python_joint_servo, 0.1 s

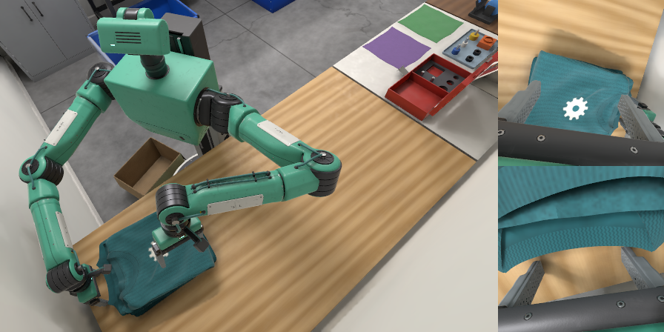R joints 82 6 -90 57 -97 85 -92, 717 10 839, 1 0 -100, 59 81 1, 100. L joints 118 64 -96 115 98 -90 -69, 539 317 1110, 28 -4 -96, 83 -50 26, 100. Torso joints 578. Base. Camera 647 615 1900, -45 -24 -86, -37 93 -7
right.servo_j([1.433, 0.098, -1.568, 1.000, -1.696, 1.477, -1.599])
right.gripper.move(0.100)
left.servo_j([2.060, 1.110, -1.672, 2.009, 1.710, -1.575, -1.196])
left.gripper.move(0.100)
torso.move(0.578)
base.move(0.000, 0.000, 0.000)

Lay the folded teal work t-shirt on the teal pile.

right.servo_j([1.433, 0.098, -1.569, 1.015, -1.696, 1.479, -1.579])
